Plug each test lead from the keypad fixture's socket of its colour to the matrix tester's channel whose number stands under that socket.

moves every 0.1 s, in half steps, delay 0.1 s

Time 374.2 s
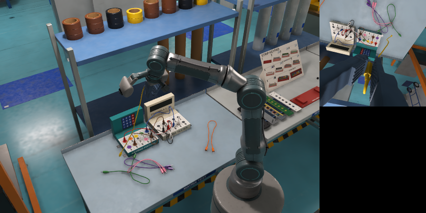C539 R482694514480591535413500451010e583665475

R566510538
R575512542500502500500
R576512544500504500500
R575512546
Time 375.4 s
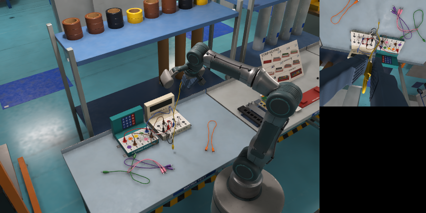C539 R524708542481592535410498457010e609666462

R493572504502504499500
R460574485500506500500
R439570472
R427568466500504500500
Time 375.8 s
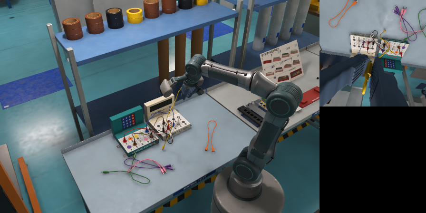C539 R518723540483592536408499460010e607665465

R420568464499504502500
R414572465499506502500
R414576472499506502500
R414578486499504502500
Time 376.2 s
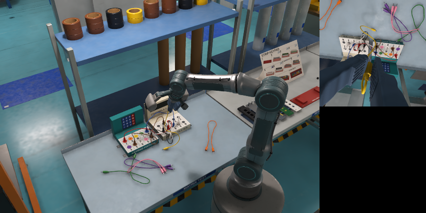C539 R500739534485592537407499464010e595664473

R418580506499504502500
R427580535499506502500
R436580559499506502500
R442578572499506502500
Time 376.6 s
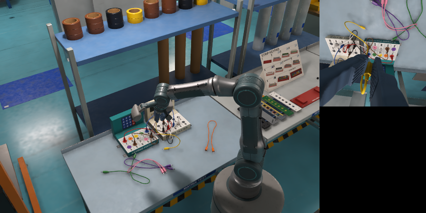C539 R484756540486592536405498468010e575666481

R445576573499504502500
R443576574501504502500
R443576574501506504500
R443576574501506504500
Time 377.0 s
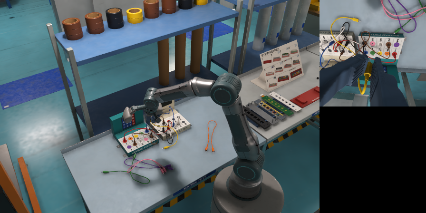C539 R471773554487593536404497472010e556674492

R445576573501504502500
R445576573501504502500
R447578573499504502500
R458586569499504502500
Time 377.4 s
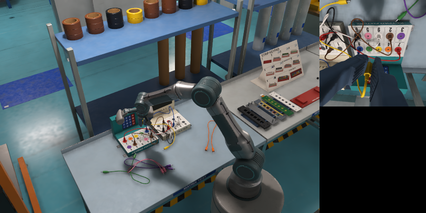C539 R458790569488593535403497475010e540686505

R473594563501504502500
R484598557
R489592552
R486572544
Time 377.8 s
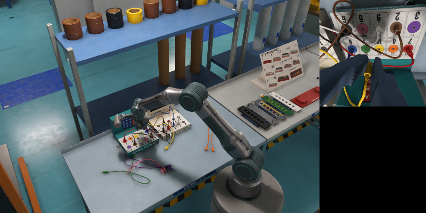C539 R453811581489593535403497477010e529701515

R481548535
R484528522
R490516509501500502500
R497506503
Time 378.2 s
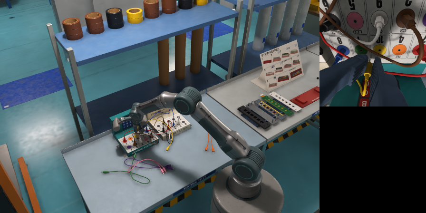C539 R449819585488593535403496477010e525708519

R501500502
hold
hold
hold
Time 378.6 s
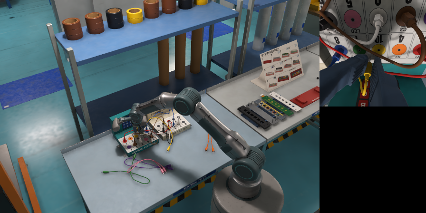C539 R449819586488593535403496477010e525709519

hold
R502500499502500499500
R501502498506500498500
R501502489
R499500484
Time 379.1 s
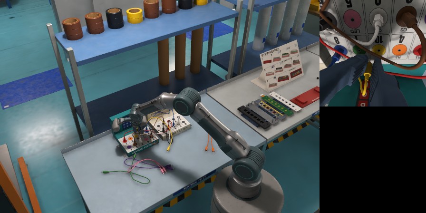C539 R449820585489592537403497477010e524709518

R498498480
R497498478
R497496478
R498496480
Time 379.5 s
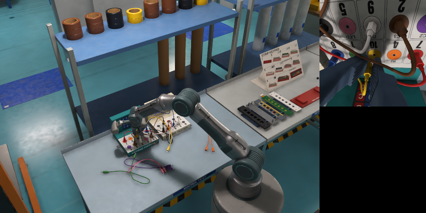C539 R448820581489592538403498477010e523708516

R500498487
hold
hold
R504500499
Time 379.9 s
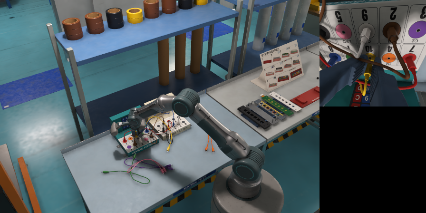C539 R447820579489592538403498477010e523708515

R504502499
R502504499
R502504499
R502504499
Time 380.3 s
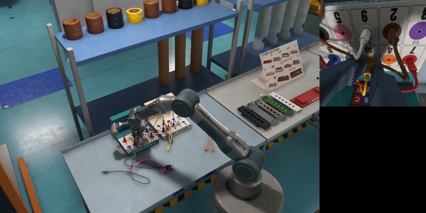C539 R447822579489592538403498477010e523708515

hold
hold
hold
R504510499
R504518499
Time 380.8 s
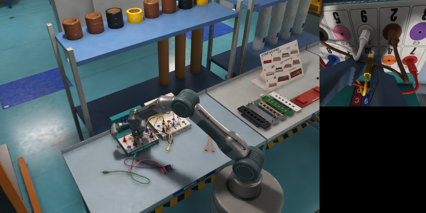C539 R447822579489592538403498477010e523709516

R504518499
R502512499498500501510
R502506499498500501506
R504498499496500499500
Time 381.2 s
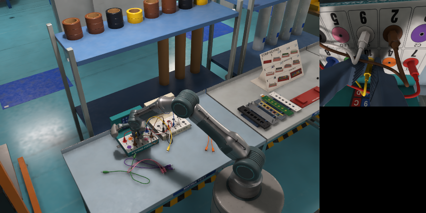C539 R447824579488592538403497477011e522710516

R502496499489502497500
R502490501479502494500
R504490499472500492500
R503490497470500492500
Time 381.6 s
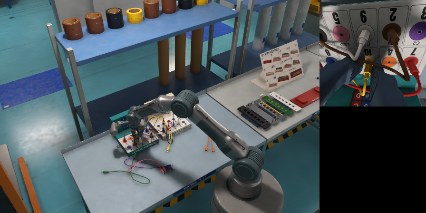C539 R447823579493596526403499478016e522712519

R503492497472500492500
R505494496475500493500
R505496496482500497500
hold
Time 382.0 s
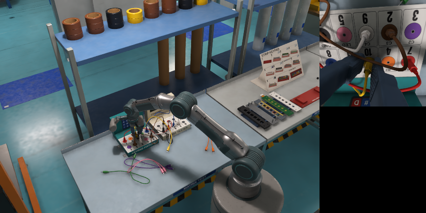C539 R447822579498600509403500478016e521718524

hold
R504496499500500500483
hold
hold
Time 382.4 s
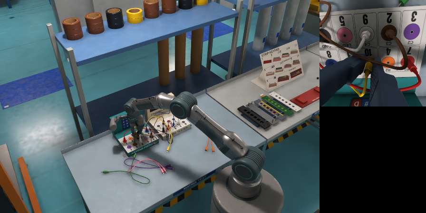C539 R447822579497600508403499478011e521718524

hold
R504498501
R504508501
R504520501
R504534501
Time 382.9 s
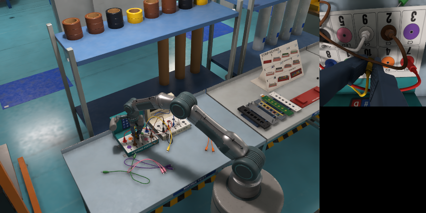C539 R447822579497600508403499478010e521719524

R504542501
R504536499
R504532499
R506518498497500497500
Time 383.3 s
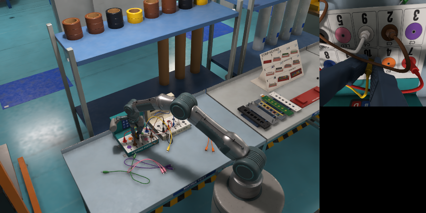C539 R447824579497599510402499478011e520720525

R506502498
R504498499
hold
hold
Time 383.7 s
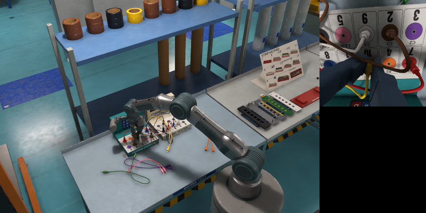C539 R447824579498600509402500478010e521720525

hold
R504496499500500500510
R504496499500500500506
hold
hold
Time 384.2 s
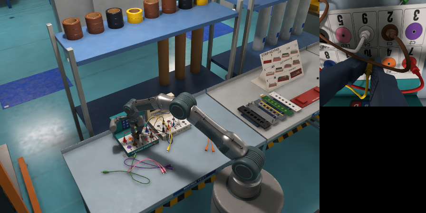C539 R447824579498600509402500478017e521720525

hold
R502496499
R502492499
R502482499
R502466499
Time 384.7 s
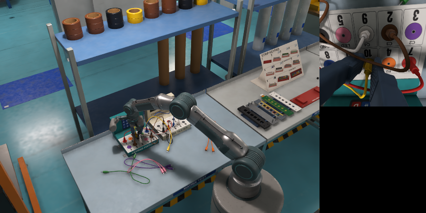C539 R447823579498600508402500478017e521719524

R502440499
R508420498496502501500
R526406490480506502500
R550410480463508503515
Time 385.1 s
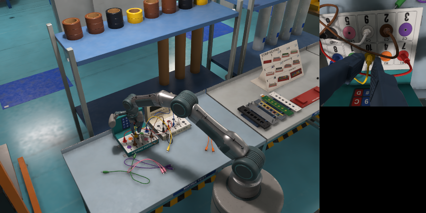C539 R448810578498600506402499479017e525713524

R581440471452512506500
R605472460446516508500
R616492454447518510500
R618494454449520511500
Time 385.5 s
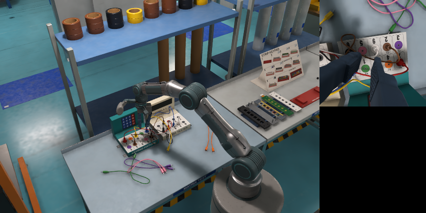C539 R465800572492596474401489490032e538703529

R614502455455522511500
R611510458462522514500
R603528460469522514500
R595544463474520512500
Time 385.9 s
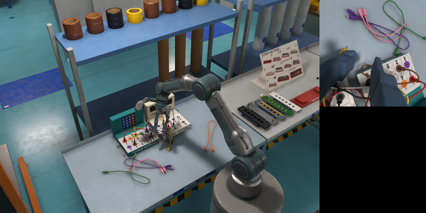C539 R488801563477583450403479510032e553695533

R574566467482518510500
R548580473488516508500
R518576482494512506500
R497560490499508502500
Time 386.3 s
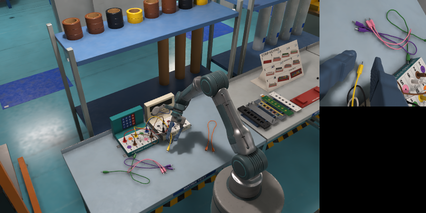C539 R501816558463574444407474526032e557699539

R490538495
R491522497
R496508499500500500500
hold
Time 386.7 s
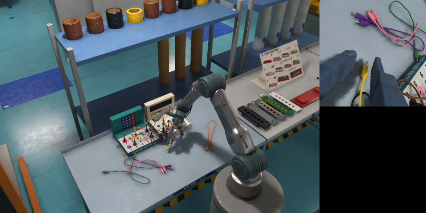C539 R499824557462574445408473528032e555702542

hold
hold
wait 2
R499498496
hold
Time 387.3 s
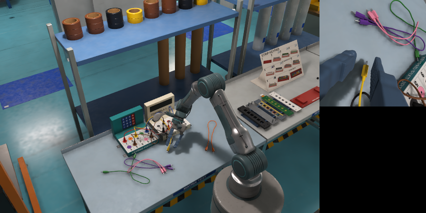C539 R499824557461574444408473528032e555702542

hold
hold
R501518502500502500490
R502536506501504502487
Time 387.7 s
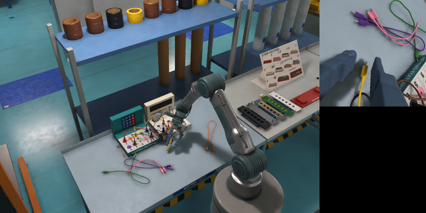C539 R499825557461574445408473528032e555703542

R499538504
R494528500
R493520496
R494520495502500499491
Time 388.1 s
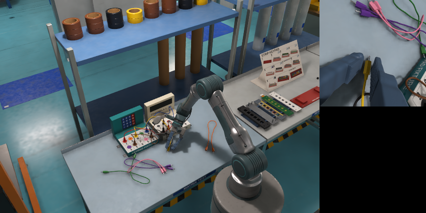C539 R498832558460573445409472530019e553708545

R498508499
hold
R502500501500508500500
R505500503500518500500
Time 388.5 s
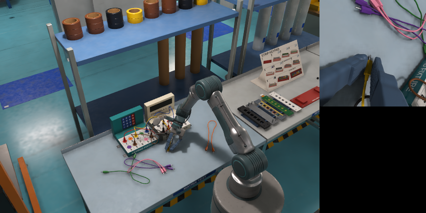C539 R498833558459574446409472531011e553708545

R510500505500526500500
R512500507499528498500
R512500507499532498500
R511500507500534500500
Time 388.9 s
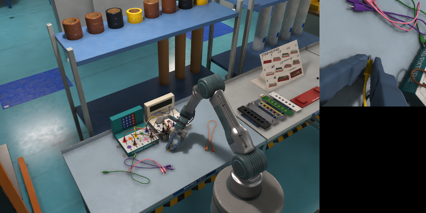C539 R499833559449573455417473549011e557705545

R513500509502538499500
R513500509501540498500
R511500509499540498500
R512500511500542500500
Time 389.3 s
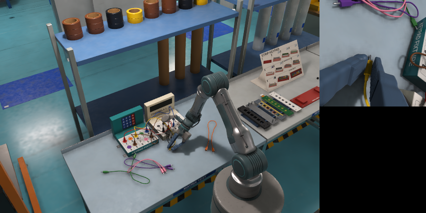C539 R501833561439574471434472569011e560701543

R512500513500544500500
R512500513499544498500
R510500512499542498500
R508500512499542498500
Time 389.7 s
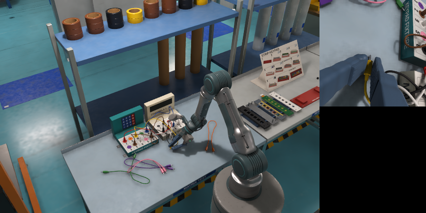C539 R503833564433573491458473587011e562697540

R510500512499542498500
R510500512501540498500
R508500512502538499500
R506500513500536500500
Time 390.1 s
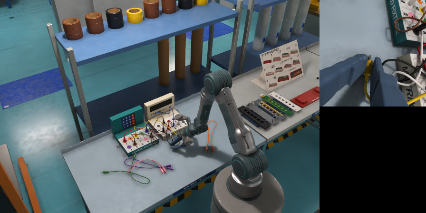C539 R504833567433573511485472595011e561695537

R506500513499534498500
R505500511499530498500
R503500510502526499500
R503500510502522499511
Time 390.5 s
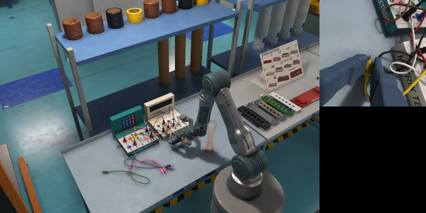C539 R505833570437573525506473596011e558694534

R502500506500514500500
R501498502
hold
hold
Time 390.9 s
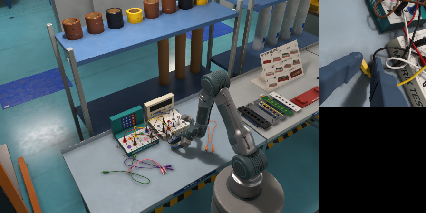C539 R506832571438573529512473595021e558693533

hold
R498502494
R500492492
R503482489501500502512
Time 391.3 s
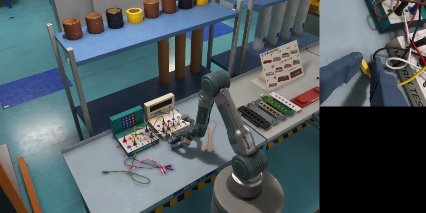C539 R506832571439574528512473596022e558692533

R506476492500498513500
R511476497499494525500
R514480498498492534500
R514480498496492535500
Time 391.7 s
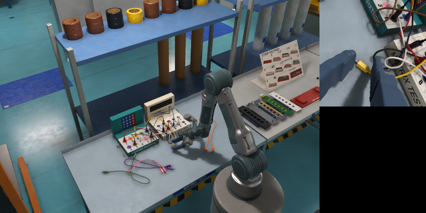C539 R508828570428564526513476596032e563694537

R514480498498492534500
R516478497498492534500
R515480495498492534500
R513480496497492532500
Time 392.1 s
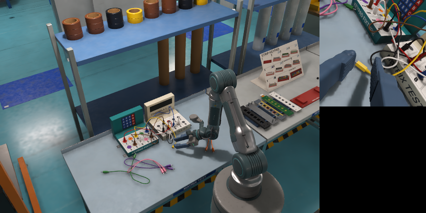C539 R511824569413546520513481597032e571700547

R510486497498496521500
hold
hold
hold
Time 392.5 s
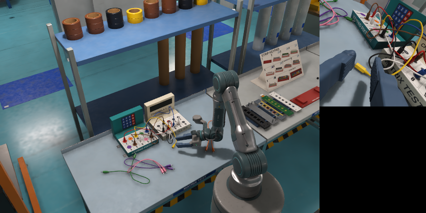C539 R512822569409537518513483598032e574704551

hold
hold
R499488498500496500500
R499480496501492498500
R497480497503474491500
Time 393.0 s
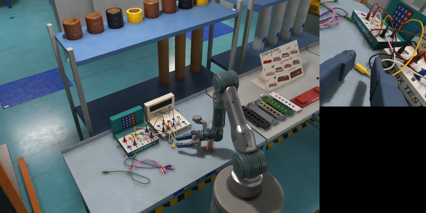C539 R512821569409537517511483598032e575702549

R494486495507456483500
R495492497510446478500
R494496495511444480500
R494498495511442482500
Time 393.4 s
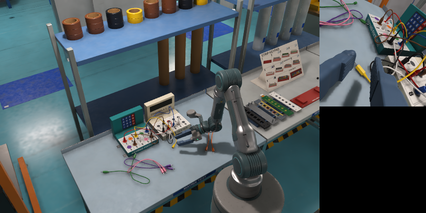C539 R511819568413548491478478595032e576698546

R494502495512440484500
R496502493510440486500
R496502493512440490500
R497504490510438493500
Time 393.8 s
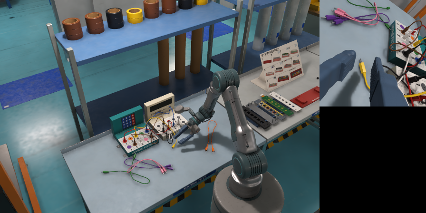C539 R510820568430559460438476575032e571701547

R498504492508440493500
R496506493505444496500
R496508493504452499500
R494512494502472499500
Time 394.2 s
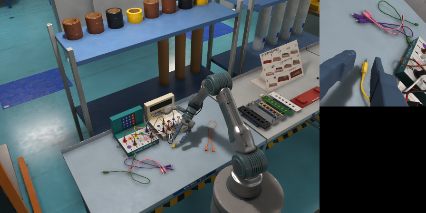C539 R509821567454564439412476541032e563709550

R492512494
R494508495500500500500
hold
R499498498
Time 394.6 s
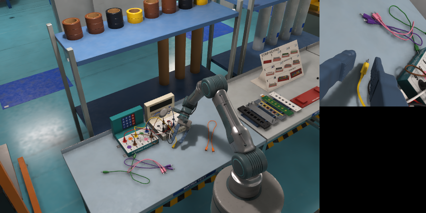C539 R508824566459565435409476533032e561711551

hold
R501500496500502500489
R497516490502512499500
R495532485502522501487
